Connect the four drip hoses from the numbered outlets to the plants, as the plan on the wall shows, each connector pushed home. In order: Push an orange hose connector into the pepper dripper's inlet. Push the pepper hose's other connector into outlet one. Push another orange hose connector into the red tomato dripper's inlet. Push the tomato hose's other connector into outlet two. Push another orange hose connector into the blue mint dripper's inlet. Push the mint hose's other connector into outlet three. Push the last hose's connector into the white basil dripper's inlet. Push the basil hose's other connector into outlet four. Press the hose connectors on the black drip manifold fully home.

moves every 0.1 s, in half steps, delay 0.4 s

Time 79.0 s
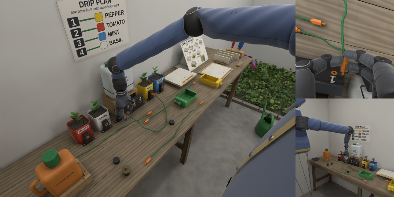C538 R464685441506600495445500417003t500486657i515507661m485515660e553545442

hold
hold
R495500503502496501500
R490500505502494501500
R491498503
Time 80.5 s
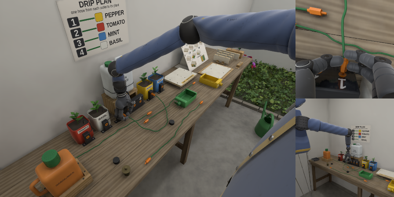C538 R461693448506600496440500420002t500486657i515507661m485515660e549552439

hold
hold
hold
R492496504
R496498501
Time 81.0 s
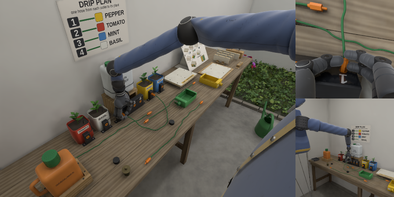C538 R460693449506600496440500420002t500486657i515507661m485515660e547552437

R498498499
hold
hold
R496498501t500519488
Rt500514492i500488491m500486492
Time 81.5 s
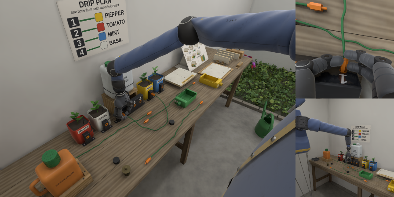C538 R460693449506600496440500420002t500486657i515507661m485515660e548552438

Rt500503498i500501496m500495497
Rt500496502i500510499m500502500
Rt500495502i500510499m500503500
Rt500495502i500507498m500503499
Rt500496501i500504499
Rt500499500i500501500
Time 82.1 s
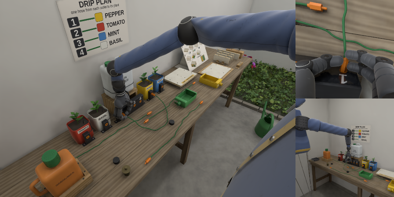C538 R459693449506600496440500420008t500484657i515513661m485516660e547552438

R501492496t500497500i500503501m500504500
R504474495t500495500i500505501m500506501
R509454492500496500500t500495500e507470511
R526446490500486500500i500503500m500503500
R547452486500474500500
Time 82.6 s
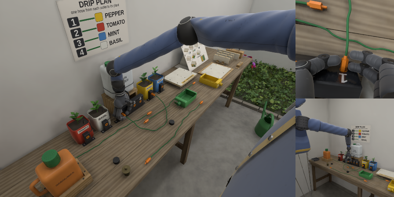C538 R459693450506600496440500420018t500479659i515520660m485520660e547552438

R550468489500466500500
R542482493498462499500
R533490494500462500500
R530492497501462503500
R528494499501462504500e517480512
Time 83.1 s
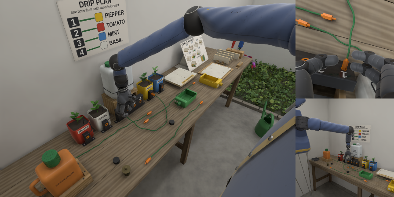C538 R467682447506600498455500411028t500474659i515524660m485524660e556542444

R527494500501462504500
R525496500501462504500
R525496500501462504500
R525498500499464504500
R523498501499464504500
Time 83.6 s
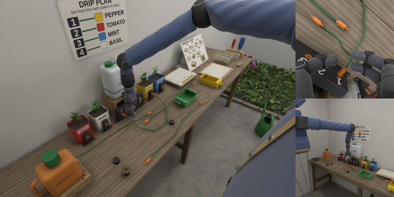C538 R475681447504600500489500401028t500474659i515524660m485525660e563535448

R523498501499462504500
R525496502499462502500
R523498499500462500500e508486502
R525504500500462500500
R525508500500464500500e521516507
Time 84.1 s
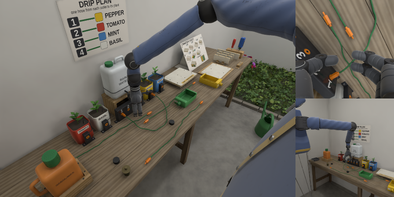C538 R481681448500600500521500402028t500474659i515524660m485525660e569532451

R529514501500464500500e527528509
R533524502500462500500
R534534500500464500500e520530504
R534546499500472500500e530558505
R530548499502482501500e539574504
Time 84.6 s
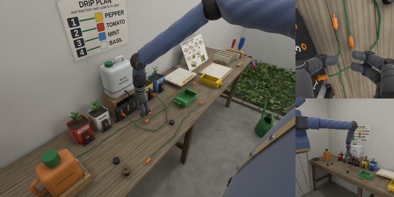C538 R488683449500600500554500416028t500474659i515524660m485525660e574529452

R518530497502492501500e529556501
R505508497e511522499
R499498497500500500500
hold
hold
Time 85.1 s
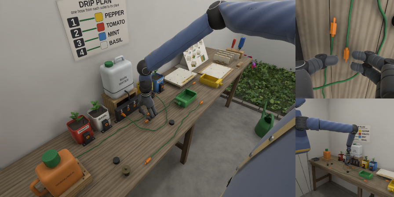C538 R497694449500600500574500432028t500474659i515524660m485525660e583542454

R503514497
R507530498
R507538498
R505534497
R504528495
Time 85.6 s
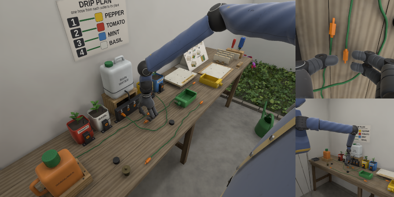C538 R497695449500600500574500432028t500474659i515524660m485525660e583543454

R501520498
R501510498
hold
Rt500506500i500496500m500496500
Ri500495500m500495500
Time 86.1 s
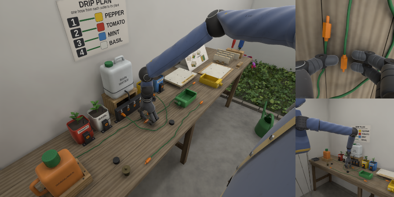C538 R498704449500600500574500432028t500474659i515524660m485525660e582549453

Rt500506500i500495500m500495500
Ri500495500m500495500
Rt500503500i500495500m500495500
Rt500503500i500495500m500495500
Rt500503500i500495500m500495500
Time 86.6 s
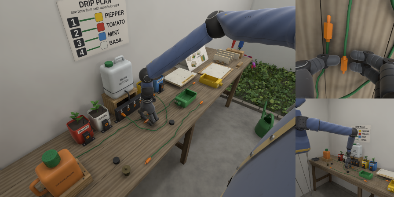C538 R498705449500600500574500432018t500479659i515520660m485520660e582549453

Rt500499500i500495500m500499500
Ri500495500m500501500
Ri500495500
Ri500495500
Ri500495500
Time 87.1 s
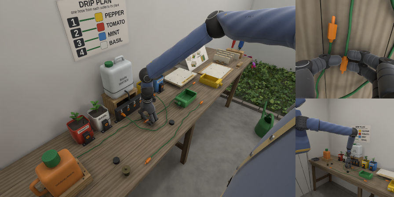C538 R498705449500600500574500432010t500481659i515513660m485515660e582549453

Ri500495500
Rt500506498i500497498m500496498
Rt500515493i500491494m500489495
Rt500522487i500485489m500483491
Rt500522486i500482489m500482490
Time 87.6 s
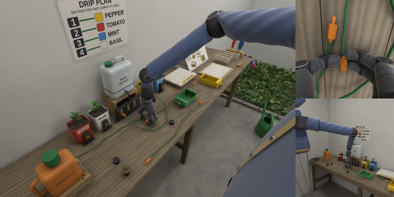C538 R498705449500600500574500432010t500479659i515508661m485516660e582549453

R501490498i500482489
R501482498t500520488i500483490m500483491
R499470497t500517490i500486492m500486493
R501464498t500515492i500487493m500487494
R501464498t500516491
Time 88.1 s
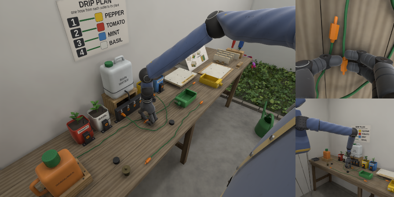C538 R498705449500600500574500432005t500483658i515508660m485514659e582550452

R499470497i500486492
R499482497
hold
hold
hold
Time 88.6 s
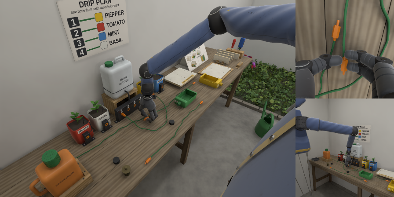C538 R498697449500600500574500432005t500483658i515508660m485514660e584545454

hold
hold
hold
hold
hold
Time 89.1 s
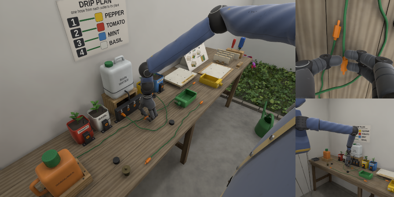C538 R498696449500600500574500432005t500483658i515508660m485514660e584544454

hold
hold
R485472493e490488499
R466448487500502500500e480472498
R444434473500510500500t500517490i500485491m500485492e460472493
R431436459500516500500t500516491i500486492m500486493e451482488
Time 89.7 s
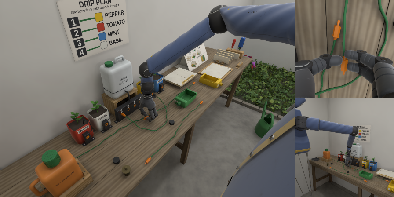C538 R498696449500600500574500432005t500483658i515508660m485514660e584544454

R423436452500518500500t500517490i500485491m500485492e444486484
R422436449500520500500t500519488i500483490m500484491e437482481
R421438447501522498500t500521487i500482489m500482490
R422438447501520498500t500522486i500481488m500481489
R420434449500520500500
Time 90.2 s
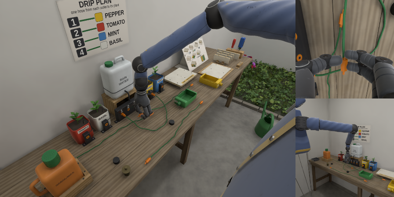C538 R485683443499600500568500427005t500483658i515508660m485514660e575537452

R422438447500520500500
R421436445500520500500
R422438447500520500500e429482466
R424438448501520498500e428480462
R425434446500520500500e428470462
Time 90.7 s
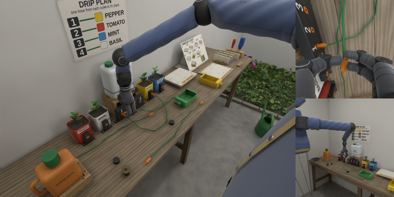C538 R466668431499600500554500416004t500484658i515508660m485514660e562533448

R428432445500518500500
R432428444500516500500
R441426441500516500500t500520487i500482489m500482490e431418448
R448422441500516500500t500517490i500485491m500485492e437410448
R454420441500514500500e452438455
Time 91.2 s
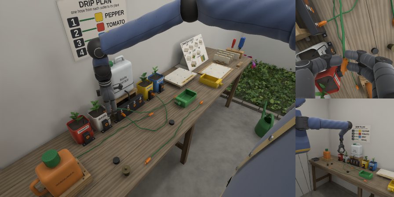C538 R443650417499600500535500406004t500484658i515508660m485514660e540525437

R467438441501516498500t500519488i500483490m500484491e461462460
R470468457500524500500t500521487i500482489m500482490e465472465
R478516465500532500500t500519488i500483489m500484491e465512472
R482556477498536499500t500520487i500482488m500482490e472550482
R485574487500538500500t500521486i500481488m500481490
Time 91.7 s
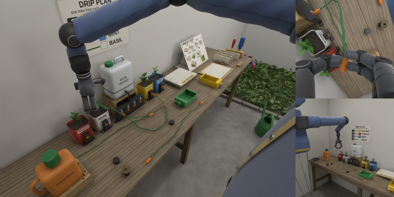C538 R428631401499600500521500402005t500484658i515508661m485514660e527507425

R489586494500538500500m500481489
R491586495500536500500
R494588500501534498500
R494588500499534496500
R492588499498534493500e473578466
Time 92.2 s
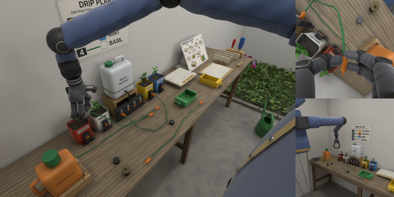C538 R423638395500600500493500400005t500484658i515508661m485514660e521514421

R492586499498534493500e473572462
R492586499498534493500
R492584499497532495500
R494580498497528495500
R496572499497524495500
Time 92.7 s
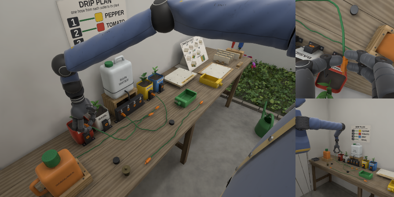C538 R421663396504600498462499408004t500484658i515508661m485514660e515534416

R499560497499518497500
R501550496502514501500
R501526496501508503500t500520487i500482489m500482490
R501506498t500518489i500484490m500484492
Rt500516490i500485491m500486492
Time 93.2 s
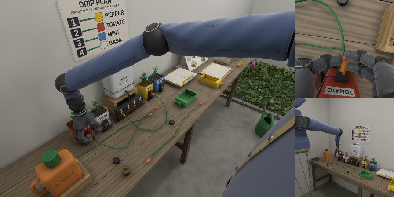C538 R419685396509599492437500422004t500484658i515508661m485514660e509553405

Rt500516491i500486492m500486493
hold
hold
hold
R500500500502498501500
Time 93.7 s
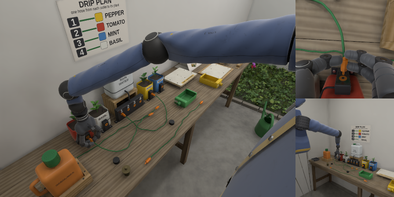C538 R419692396508599492432499426005t500484658i515508661m485514660e509559403

R497502501504498501500
R495502503504498501500
R495498503
R495498503
R495498503
R495498503
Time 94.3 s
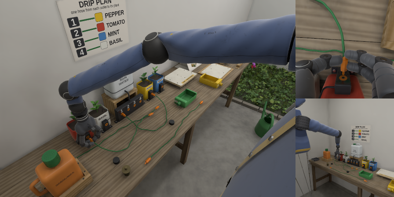C538 R418693397508599493433500426005t500484658i515508661m485514660e509559403

R492496504
R489496509
R485494514t500518489i500483490m500484492
R479494518t500520487i500482488m500483490
R476494522t500522485i500480487m500481488
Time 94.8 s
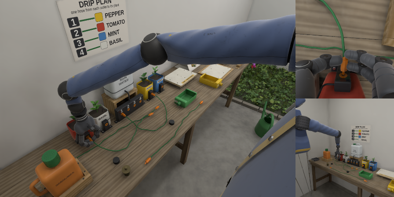C538 R417693398508599494433500425005t500484658i515508661m485514660e508559401

R479496518
R483494520t500523485m500481489
R485494520
R487494519
R491496516
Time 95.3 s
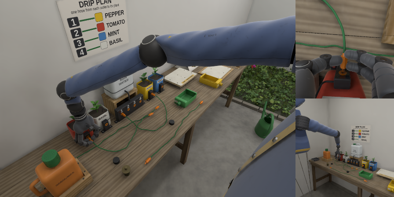C538 R415693399508599493433500425005t500483659i515508661m485513660e506560398

R496498511
hold
hold
R495496509500502500500i500478485
hold
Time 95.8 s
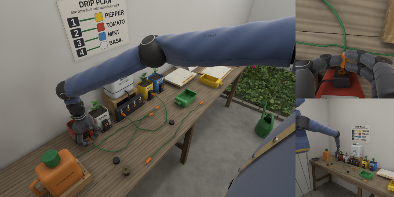C538 R415693399507600494433500425004t500483659i515509662m485512659e506560398

hold
R509496497500500500500
R524498485500496500500e513492523
R535508471500488500500
R538512466500480500500
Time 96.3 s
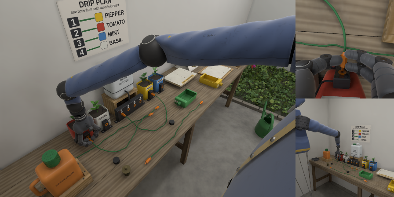C538 R415693399507600494433500426004t500483660i515509662m485512659e506560399

R538516466501476503500
R535522471503476503500
R526528479503482503500
R515530486501488504500
R506528494501494504500
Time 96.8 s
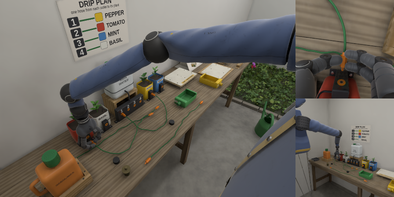C538 R421695394507600495440500420004t500483660i515509662m485511660e511558405

R501522496503498505500i500479486
R501512498504500508500t500516489i500487490m500490493
R501506496504500508500t500501497i500504496m500503498
R501506498t500491499i500515498m500513500
Rt500488501i500517500m500514501
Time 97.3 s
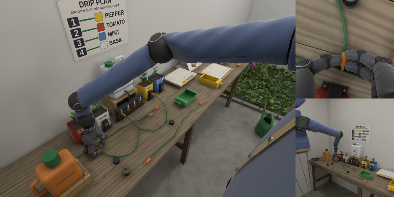C538 R426704390504600498452500412004t500483659i515509662m485511660e515561409

Rt500488502i500515502m500513502
Rt500495502i500506501m500505501
Ri500501500
Rt500499500
Rm500499500
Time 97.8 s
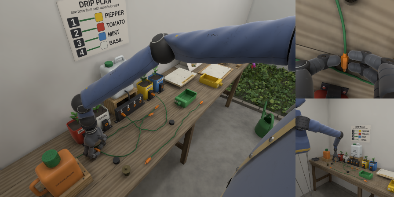C538 R426705390500600500452500412022t500477658i515520659m485521659e516562410

R502498494500492500500
R503496490500484500500t500501500
R501498490500480500500
R501502490500480500500e487494487
R501502492500488500500
